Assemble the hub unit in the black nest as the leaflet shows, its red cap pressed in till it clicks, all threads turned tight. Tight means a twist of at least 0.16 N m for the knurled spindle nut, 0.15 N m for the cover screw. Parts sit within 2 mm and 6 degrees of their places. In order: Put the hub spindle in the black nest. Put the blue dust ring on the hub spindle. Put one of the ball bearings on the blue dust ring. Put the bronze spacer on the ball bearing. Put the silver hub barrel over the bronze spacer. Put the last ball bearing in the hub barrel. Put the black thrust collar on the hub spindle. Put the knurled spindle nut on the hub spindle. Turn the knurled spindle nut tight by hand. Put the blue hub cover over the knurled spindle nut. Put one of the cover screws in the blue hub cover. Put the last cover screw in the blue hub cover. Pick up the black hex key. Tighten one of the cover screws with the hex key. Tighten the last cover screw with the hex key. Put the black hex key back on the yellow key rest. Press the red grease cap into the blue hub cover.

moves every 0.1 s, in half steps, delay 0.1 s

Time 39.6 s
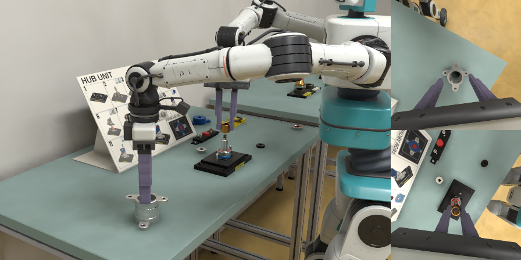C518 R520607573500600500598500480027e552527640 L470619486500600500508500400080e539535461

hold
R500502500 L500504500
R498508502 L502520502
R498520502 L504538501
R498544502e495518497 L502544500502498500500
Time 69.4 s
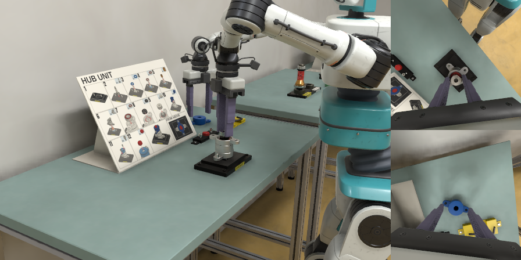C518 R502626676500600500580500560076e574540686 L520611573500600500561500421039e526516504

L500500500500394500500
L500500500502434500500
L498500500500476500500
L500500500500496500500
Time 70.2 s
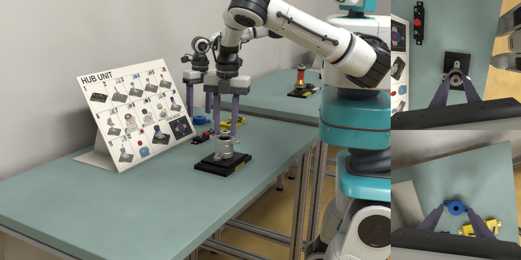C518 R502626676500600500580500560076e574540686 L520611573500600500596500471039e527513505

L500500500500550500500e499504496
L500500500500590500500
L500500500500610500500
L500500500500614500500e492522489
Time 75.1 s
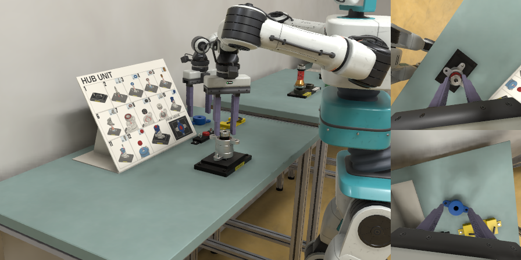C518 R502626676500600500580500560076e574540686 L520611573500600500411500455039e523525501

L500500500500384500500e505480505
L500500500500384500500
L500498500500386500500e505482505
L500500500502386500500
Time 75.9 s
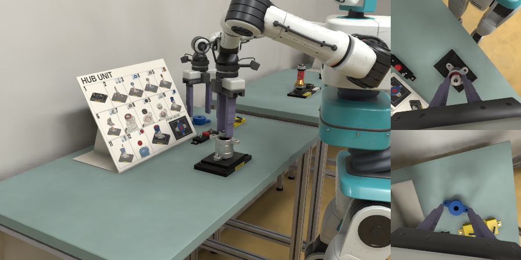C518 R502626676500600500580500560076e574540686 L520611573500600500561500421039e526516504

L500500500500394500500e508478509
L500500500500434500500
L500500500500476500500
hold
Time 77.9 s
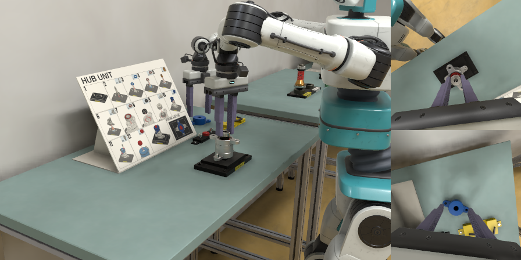C518 R502626676500600500580500560076e574540686 L520611573500600500408500462031e523526500

L500500500500614502500
L500500500500614502500
L500500500500616500500e498512498
L500500500500616500500
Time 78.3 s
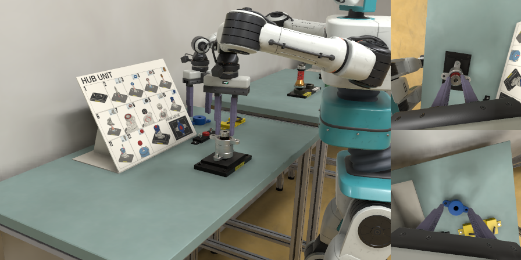C518 R502626676500600500580500560076e574540686 L520611573500600500411500546031e522529500

L500500500500616502500e498510500
L500500500500616500500
L500500500500614500500e498510500
L500500500500614500500
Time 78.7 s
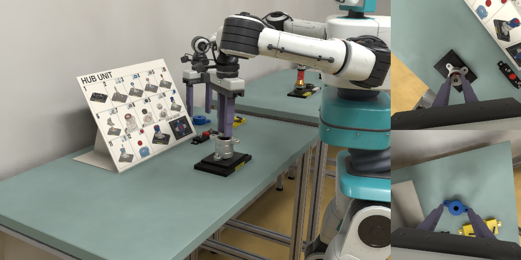C518 R502626676500600500580500560076e574540686 L520611573500600500480500598031e522531500

L500500500500616500500e499508494
L500500500500616500500
L500500500500616500500e499506496
L500500500500614500500
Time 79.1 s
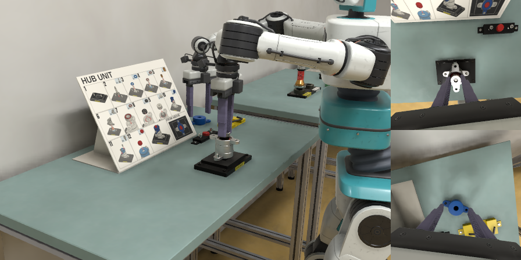C518 R502626676500600500580500560076e574540686 L520611573500600500563500578031e521533499

L500500500500606500500
L500500500500566500500
L500500500500524500500
hold
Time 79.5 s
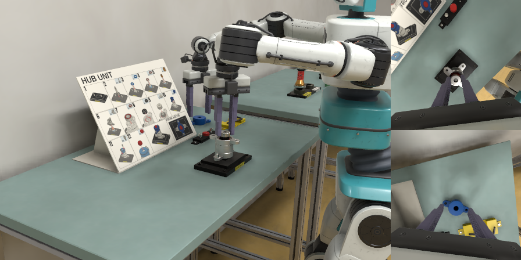C518 R502626676500600500580500560076e574540686 L520612573500600500596500527031e521535499

hold
L500500500500500500510
L500500500500492500508
L500500500500452500500e502490498
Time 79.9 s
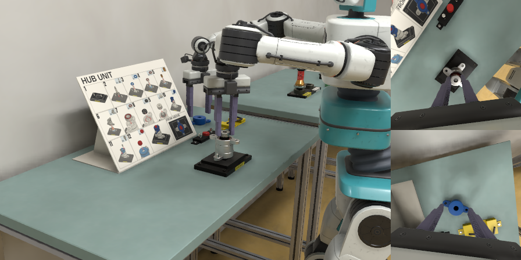C518 R502626676500600500580500560076e574540686 L520611573500600500596500528031e521535499

L500500500500408500500
L500500500500388500500e502486500
L500500500500384500500
L500500500500384500500
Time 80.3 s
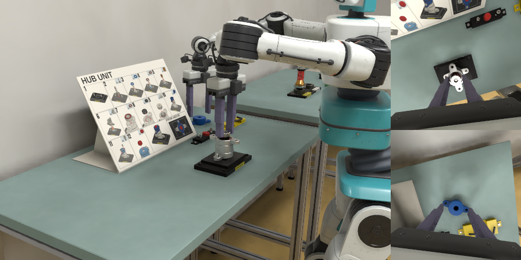C518 R502626676500600500580500560076e574540686 L520612573500600500548500588039e522533499

L500500502500384500500e502488500
L500500500500384500500
L500500500500386500500
L500500500500386500500e502488502
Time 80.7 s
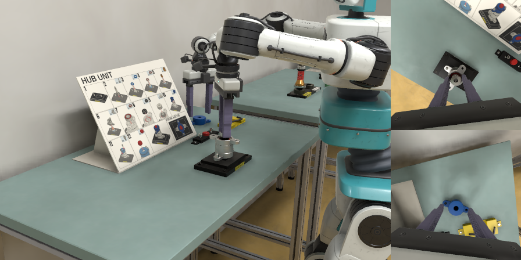C518 R502626676500600500580500560076e574540686 L520612573500600500463500593039e522531499

L500500500500384500500
L500500500500384500500
L500500500500386500500e503486504
L500500500500386500500
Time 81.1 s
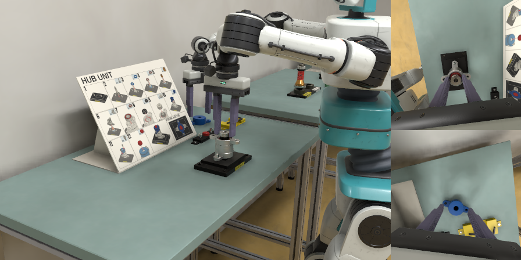C518 R502626676500600500580500560076e574540686 L520612573500600500405500531039e522528500

L500500500500384500500e503484504
L500500500500384500500
L500500500500386500500e503486505
L500500500500386500500
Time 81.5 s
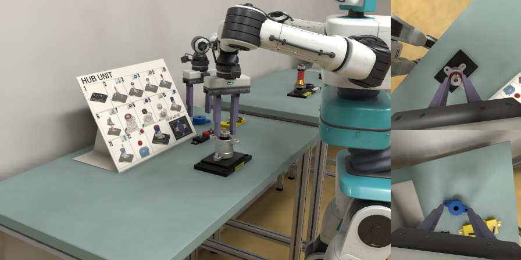C518 R502626676500600500580500560076e574540686 L520612573500600500416500446039e523525501

L500498500500384500500e505482503
L500500500502384500500
L500500500502386500500e505482505
L502500500500386498500
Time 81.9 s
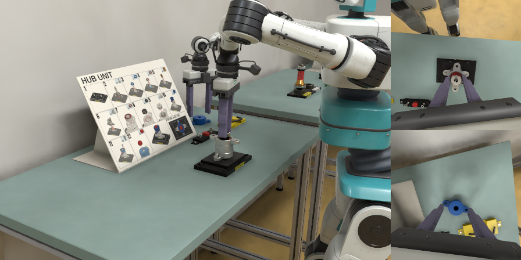C518 R502626676500600500580500560076e574540686 L520612573500600500488500401039e524521502

L500498500500384500500
L500500500500384500500e507478507
L500500500502386500500
L500500500500386500500
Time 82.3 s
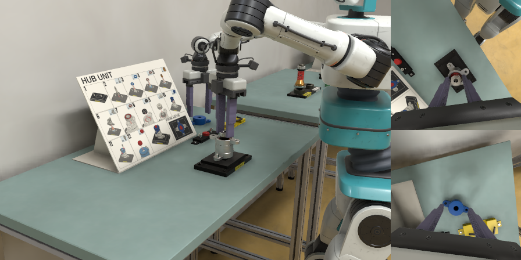C518 R502626676500600500580500560076e574540686 L520612573500600500569500428039e525517504

L500500500500392500500e508478511
L500500500500434500500
L500500500500478500500
hold
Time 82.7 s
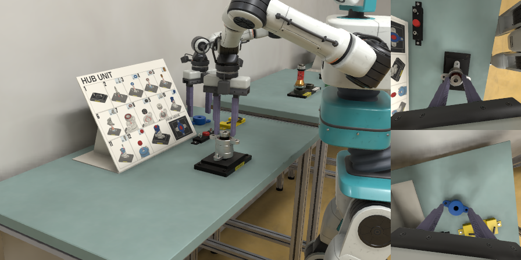C518 R502626676500600500580500560076e574540686 L520612573500600500596500471039e527514505

hold
L500500500500502500461
L500500500500510500500
L500500500500548500500
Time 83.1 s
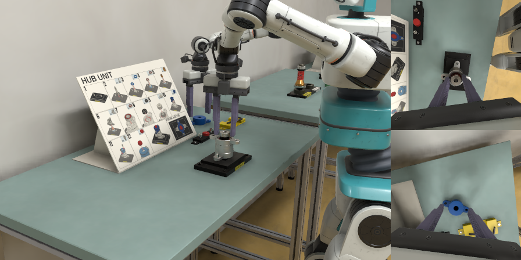C518 R502626676500600500580500560076e574540686 L520612573500600500595500468039e526514505

L500500500500590500500e494516491
L500500500500610500500
L500500500500616500500
L500500500500616500500e495518493
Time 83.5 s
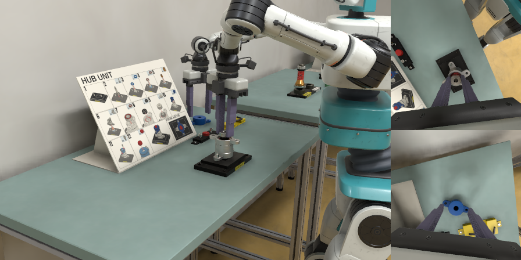C518 R502626676500600500580500560076e574540686 L520612573500600500546500411031e525519503

L500500500500614500500
L500500500500614500500
L500500500500616500500e495516497
L500500500500616500500
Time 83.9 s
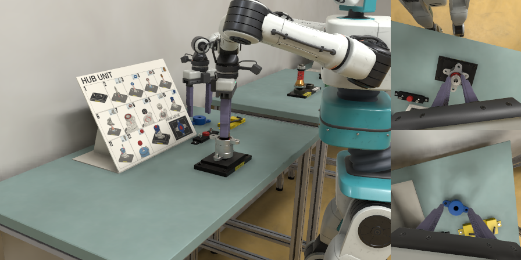C518 R502626676500600500580500560076e574540686 L520612573500600500461500408031e524523501

L500500500498616500500
L500500500500616500500e496514501
L500500500500614500500
L500500500500614502500
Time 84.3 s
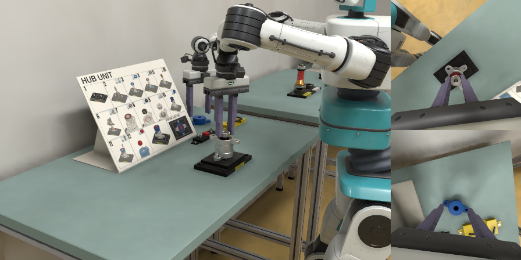C518 R502626676500600500580500560076e574540686 L520612573500600500404500472031e523527500

L500500500500616500500e498510498
L500500500500616500500
L500500500500616502500
L500500500500616502500e498512500
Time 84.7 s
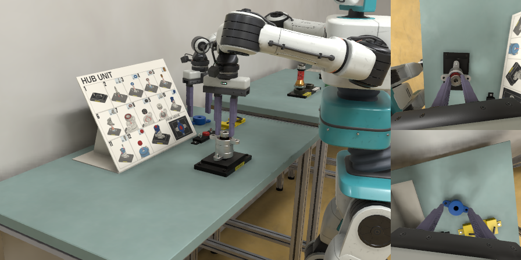C518 R502626676500600500580500560076e574540686 L520612573500600500417500556031e522530500

L500500500500614500500
L500500500500614500500e499506496
L500500500500616500500
L500500500500616502500
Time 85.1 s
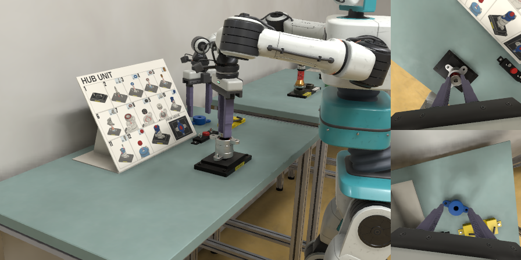C518 R502626676500600500580500560076e574540686 L520612573500600500491500600031e522532500

L500500500500614500500e499506496
L500500500500614500500
L500500500500616500500
L500500500500616500500e499506496
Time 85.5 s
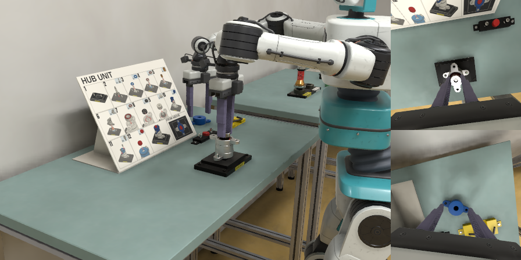C518 R502626676500600500580500560076e574540686 L520612573500600500571500571031e521534499

L500500500500608500500
L500500500500566500500
L500500500500522500500
L500500500500504500500
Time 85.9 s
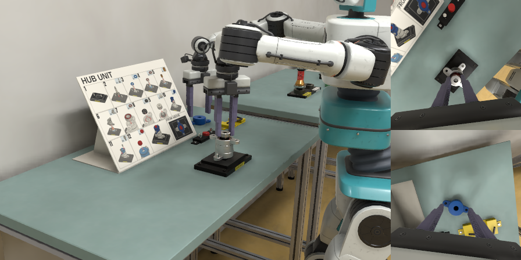C518 R502626676500600500580500560076e574540686 L520612573500600500596500527031e521535499

hold
L500500500500500500510
L500500500500500500509
L500500500500492500500
L500500500500452500500
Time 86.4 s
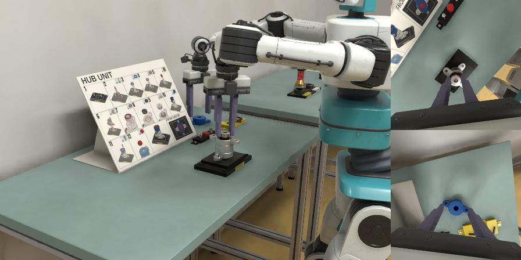C518 R502626676500600500580500560076e574540686 L520612573500600500596500529031e521535499

L500500500500408500500e502490498
L500500500502390500500
L500498500500388500500
L500500500500386500500e501488506
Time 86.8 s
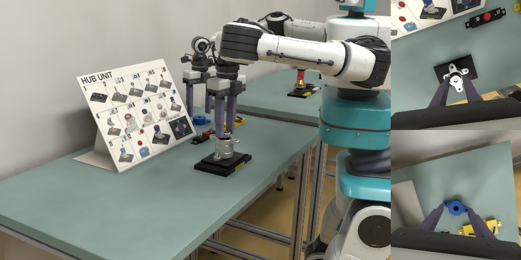C518 R502626676500600500580500560076e574540686 L520612573500600500549500587040e521534499

L500500500500386500500
L502500500500388500500
L500500500500388500500e502488502
L500500500500386500500
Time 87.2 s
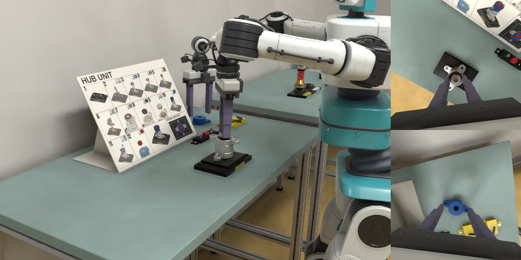C518 R502626676500600500580500560076e574540686 L520612573500600500466500594040e522531499

L500500500500386500500e502486502
L500500500500388500500
L500500500500388500500
L500500500500386500500e503486504
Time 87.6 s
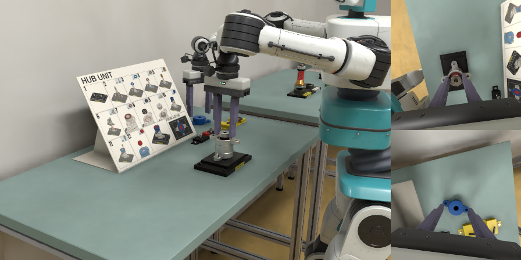C518 R502626676500600500580500560076e574540686 L520612573500600500406500535040e522529500

L500500500500386500500
L500500500500386500500e503486504
L500500500500386500500
L500500500500388500500e504482501
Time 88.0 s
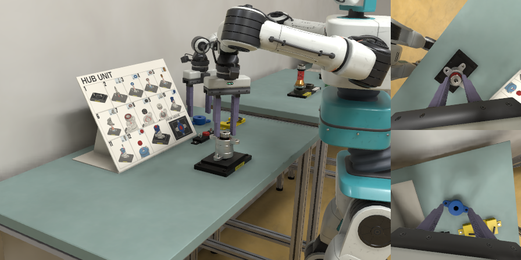C518 R502626676500600500580500560076e574540686 L520612573500600500413499450040e523526501

L500500500502388500500
L500500500502386500500
L500500500500394500500e505482503
L500500500500436500500
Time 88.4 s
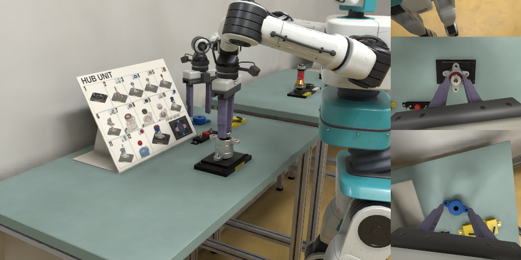C518 R502626676500600500580500560076e574540686 L520612573500600500479500402040e524522502

L500498502500478500500
hold
L500500500
R500502500 L500500500500502500461
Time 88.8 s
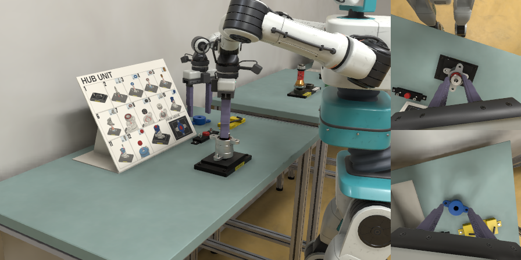C518 R502626676500600500580500560076e574540686 L520612574500600500489500401040e524522502

R502512500
R502522500 L500500500500508500500
R502526500 L500500500500546500500
R500524500 L500500500500588500500
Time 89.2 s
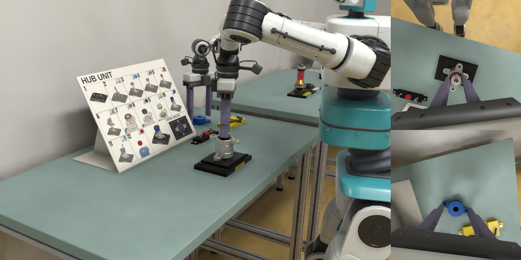C518 R502630676500600500580500560076e574542686 L520612573499600500474500404031e524523502

R500516500 L500500500500608500500e497514495
L500500500500612500500
L500500500500612500500e498510498
L500500500500612500500
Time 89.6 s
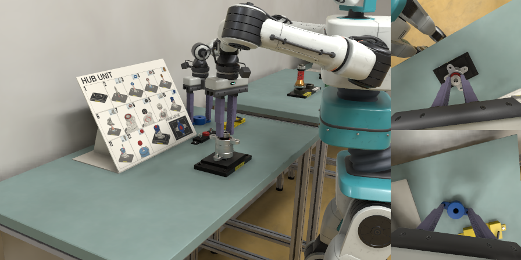C518 R502632676500600500580500560076e573543686 L520612573500600500411500455031e523526500

L500500500498612500500
L500500500498612500500e496514501
L500500500500612500500
L500500500500612500500e498510500
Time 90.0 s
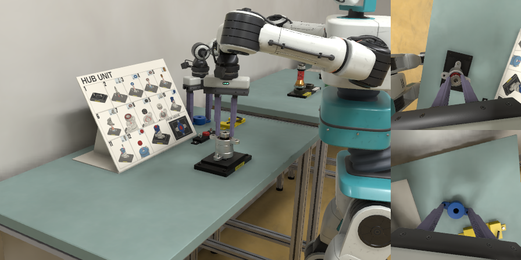C518 R502632676500600500580500560076e573543686 L520612573500600500407500538031e522529500

L500500500500612500500
L500500500500612500500
L500500500500612500500e498508502
L500500500500612502500
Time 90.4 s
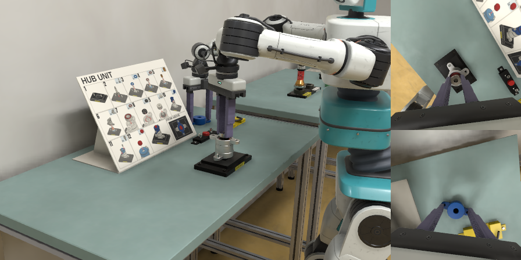C518 R502632676500600500580500560076e573543686 L520612573500600500468500595031e522532499

L500500500500612502500
L500500500500610500500e498508502
L500500500500612500500
L500500500500614500500e500502498
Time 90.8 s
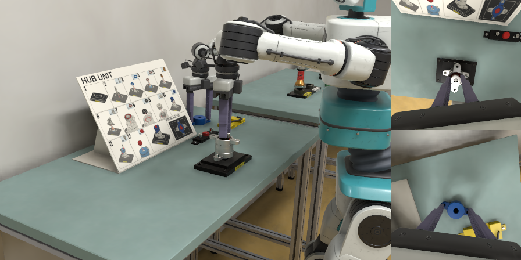C518 R502632676500600500580500560076e573543686 L520612573500600500549500587031e521534499

L500500500500614500500
L500502500500606500500
L502502500500568500500
L500502500500524500500
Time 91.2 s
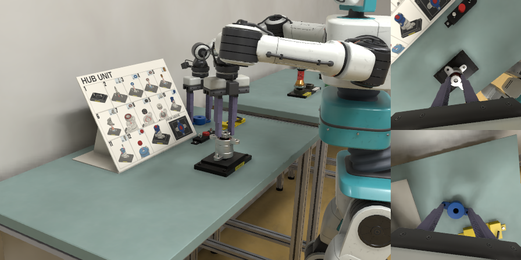C518 R502632676500600500580500560076e573543686 L520612573500600500594500535031e521535499

L500500500500506500500
hold
hold
L500500500500502500511
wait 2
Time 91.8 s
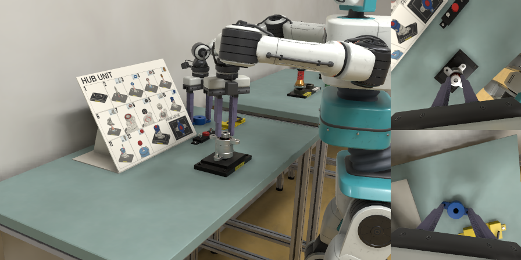C518 R502632676500600500580500560076e573543686 L520612573500600500594500533034e521535499

hold
hold
hold
R500500500500498500460 L500500500500500500539
R500500500500498500460
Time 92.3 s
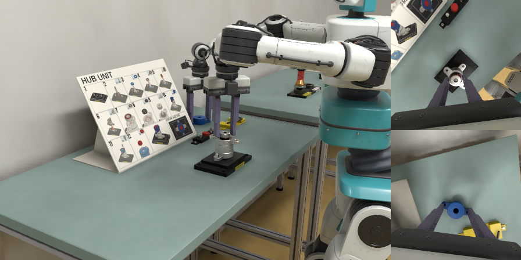C518 R502632676500600500580500560076e573543686 L520612573500600500595500532052e521535499

R500500500500500500460
hold
hold
R500500500500500500460
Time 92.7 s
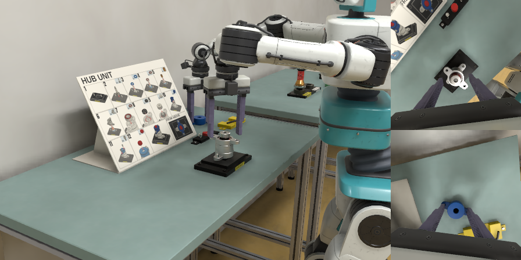C518 R502632676500600500580500560051e573543686 L520612573500600500595500532081e521535499

R500500500500500500490
R500500500500500500490
R501490496500502500490 L500490498
R502474489500504500500 L501474494500496500500
R505450473500508500500 L502450477500486500500e510472478
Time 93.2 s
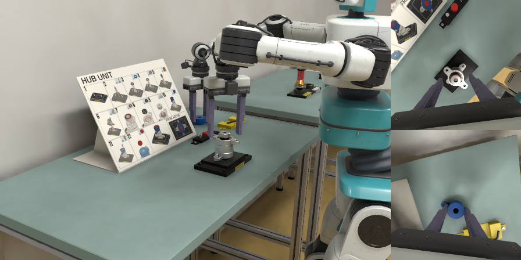C518 R502630676500600500580500559051e574541686 L520610573500600500594500533081e522534498

R510430447500516500500 L500430451500470500500e520458449
R515422424500524500500 L500420429500452500500
R520430406500530500500e495454487 L501420414500440500500
R520444396500534498500e489456478 L502428406500434498500
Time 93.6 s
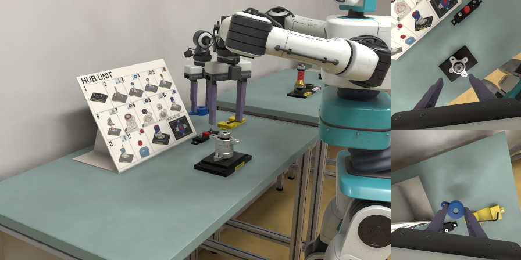C518 R505616662499600500588500547051e575532685 L520595561499600500582500558081e528526483

R521454390498534498500e482462471 L500436398500432498500
R520462386498534500500e479466465 L499446390498432498500
R522468384498534500500 L502456385498432498500
R522474384500534498500 L501466384498432498500
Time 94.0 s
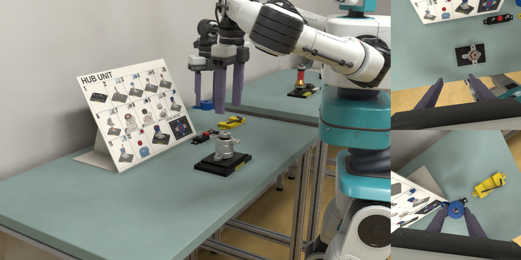C518 R509606638499600500597500523051e570524677 L520581538500600501543499591081e541525463

R522478384500534498500 L500474380498430498500
R521484382498534500500 L500486380498432498500
R521486382498534500500e470476433 L500498380498438500500
R521490382498534500500e471476424 L500506398498452500500
